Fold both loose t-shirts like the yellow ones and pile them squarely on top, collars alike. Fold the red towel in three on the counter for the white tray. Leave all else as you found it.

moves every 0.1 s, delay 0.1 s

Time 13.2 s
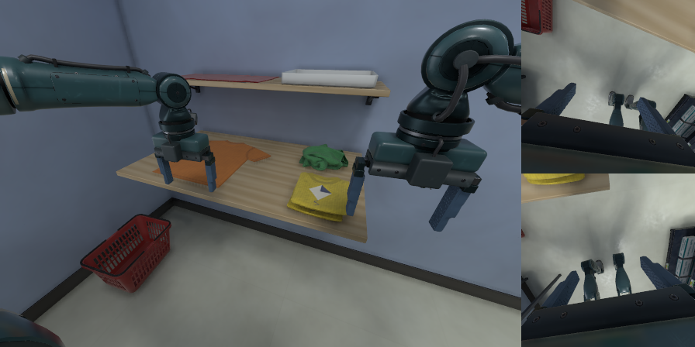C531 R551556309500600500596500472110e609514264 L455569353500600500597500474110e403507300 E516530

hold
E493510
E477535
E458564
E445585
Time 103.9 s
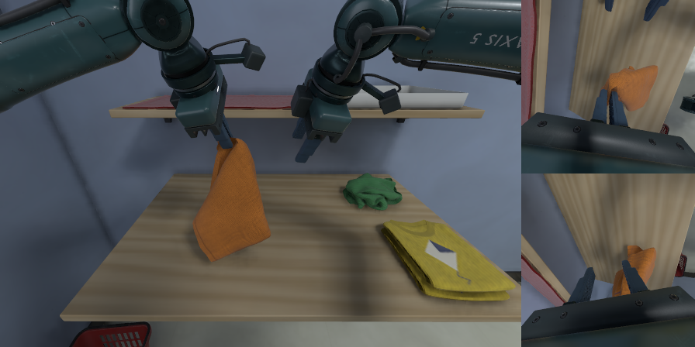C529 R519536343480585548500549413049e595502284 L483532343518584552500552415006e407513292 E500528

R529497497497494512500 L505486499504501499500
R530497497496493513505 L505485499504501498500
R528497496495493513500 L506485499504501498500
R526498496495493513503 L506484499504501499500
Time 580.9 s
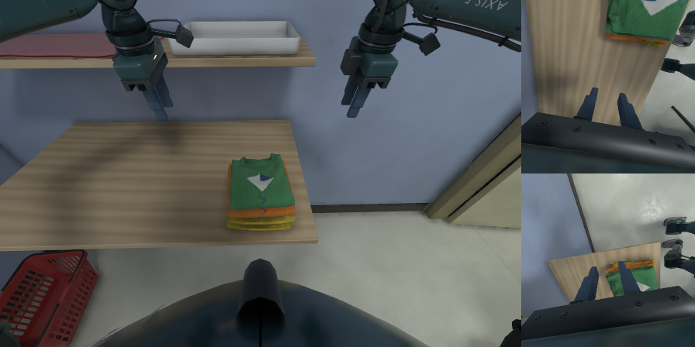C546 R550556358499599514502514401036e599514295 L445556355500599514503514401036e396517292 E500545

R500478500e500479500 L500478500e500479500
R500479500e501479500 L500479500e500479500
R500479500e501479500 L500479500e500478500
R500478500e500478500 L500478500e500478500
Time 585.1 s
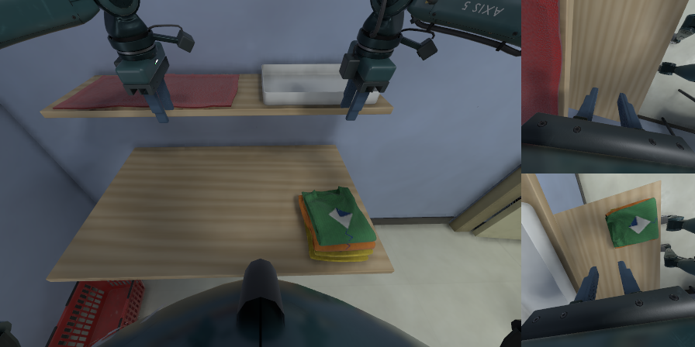C546 R550558358499599514502514401036e600514295 L445558355500599514503514401036e396516292 E500545

B506540500
B506541500
B506540500
B506540500
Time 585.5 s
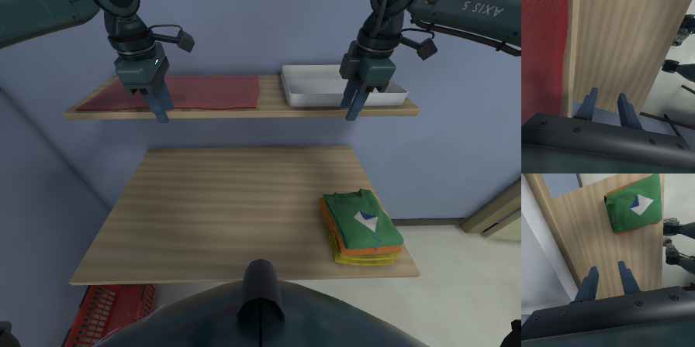C546 R550558358499599514502514401036e600514295 L445558355500599514503514401036e396516292 E500545

B506539500
B505538500
B505537500
B505536501
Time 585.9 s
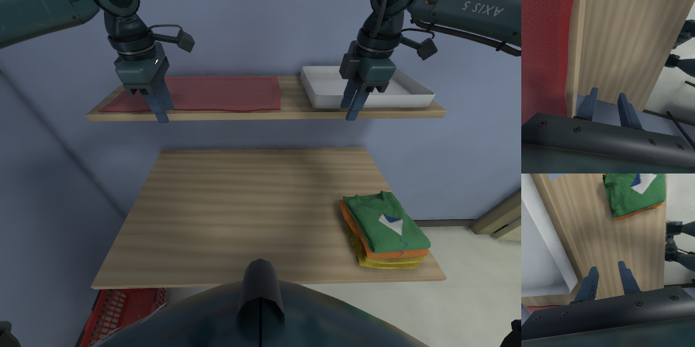C546 R550558358499599514502514401036e600514295 L445558355500599514503514401036e396516292 E500545

B505535501
B505533500
B505532500
B504530500
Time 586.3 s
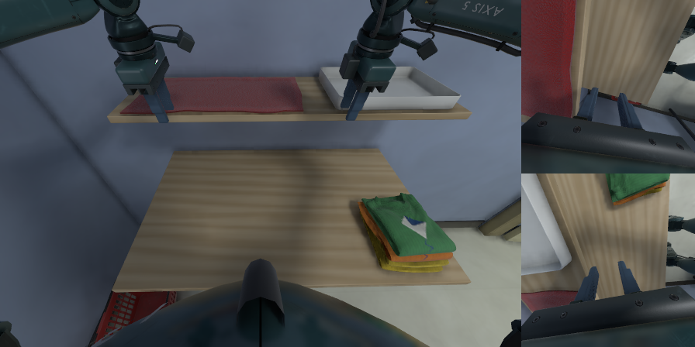C546 R550558358499599514502514401036e600514295 L445558355500599514503514401036e396516292 E500545

B504529500
B504526500
B504524500
B503522500
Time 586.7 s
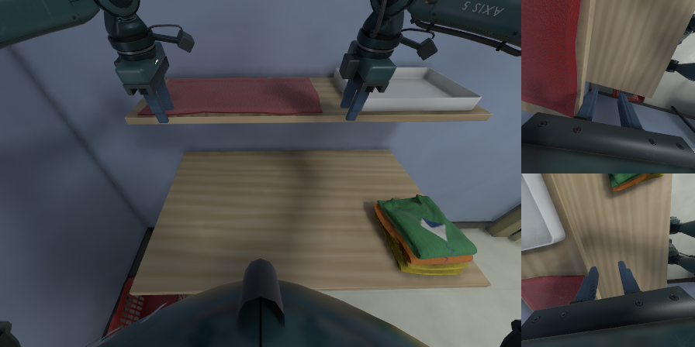C546 R550558358499599514502514401036e600514295 L445558355500599514503514401036e396516292 E500545

B503520500
B503518500
B502515500
B502513500
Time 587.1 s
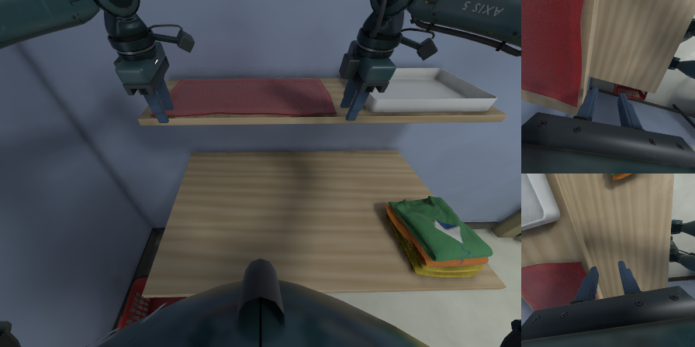C546 R550558358499599514502514401036e600514295 L445558355500599514503514401036e396516292 E500545

B501510500
B501508500
B501505500
hold
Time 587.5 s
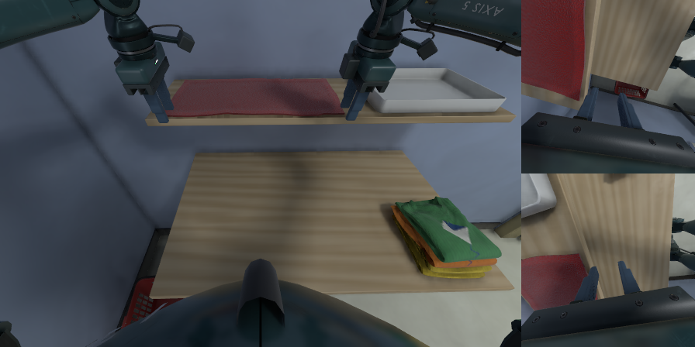C546 R550558358499599514502514401036e600514295 L445558355500599514503514401036e396516292 E500545

hold
hold
hold
hold
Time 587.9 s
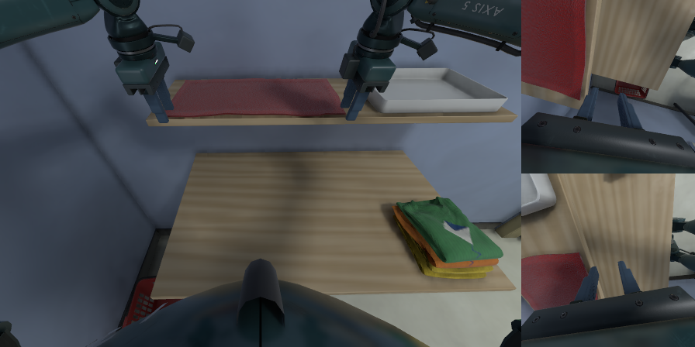C546 R550558358499599514502514401036e600514295 L445558355500599514503514401036e396516292 E500545

R500500504 L499500504
R500500508 L498500508
R499501513499500500500 L497501513499500500500
R498501517498500500500 L496501516
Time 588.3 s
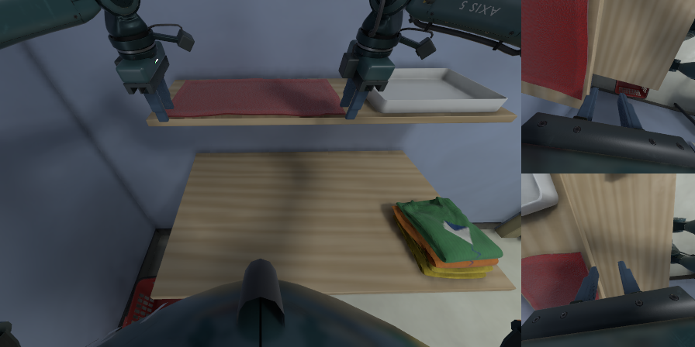C546 R550558359499599514502514401036e599514296 L444558356500599514503514401036e397516292 E500545

R497501520498500500500 L495501519498500500500
R498502521498500499500 L494502521497500500500
R498503521497500499500 L494503521497500500500
R498503520497500500500 L495503520498500500500
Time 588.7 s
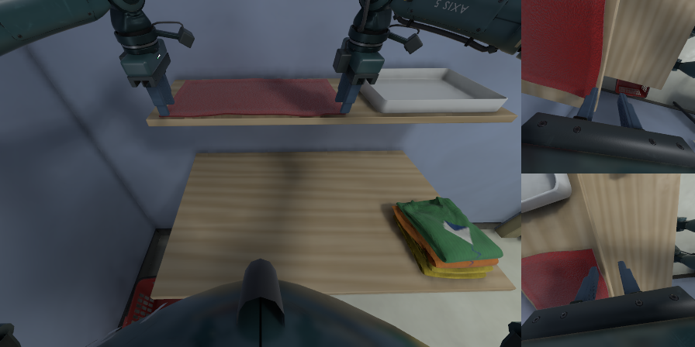C546 R549558368500599511502511401036e591515301 L442558364500599510503510401036e402517296 E500545

R498504518497500500500 L496504519498500500500
R498505518497500500500 L496506518497500500500
R498509516497500500500 L497508516497500500500
R499512512497500500500 L497511513497500501500
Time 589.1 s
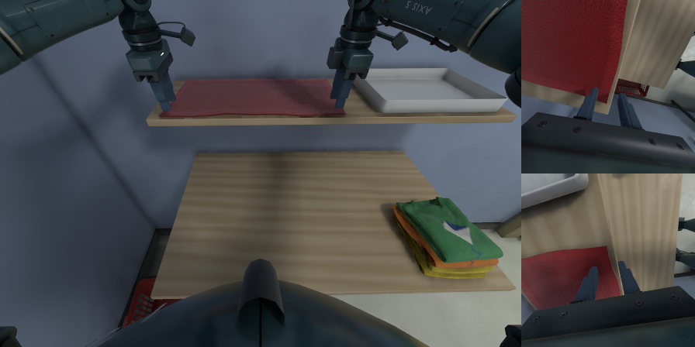C546 R548560376500600506502506400036e580517306 L440560372500600506503506400036e410519301 E500545

R500511508497500499500 L498510509497500501500
R500508506 L499507506
L499504503
L500501501500500500500
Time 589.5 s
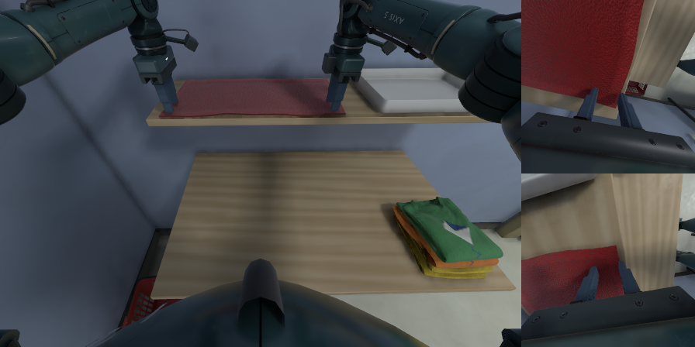C546 R547564380500600502503502400036e572520309 L439564376500600502503502400036e416521305 E500545

hold
R500500500
hold
L499500500
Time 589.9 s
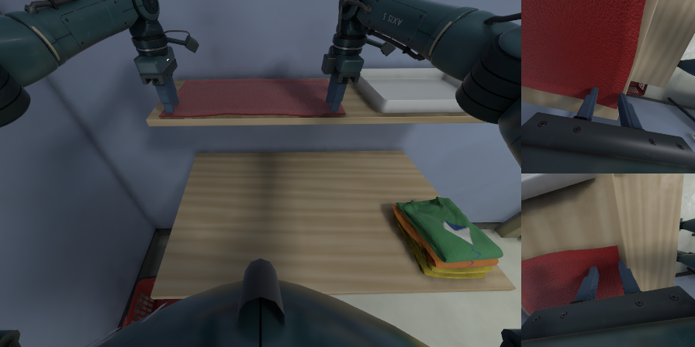C546 R547565380500600502502502400036e572520309 L439565377500600502503502400036e417521305 E500545

hold
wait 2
R500501500
R500502500 L499502500
R500503500 L500503500
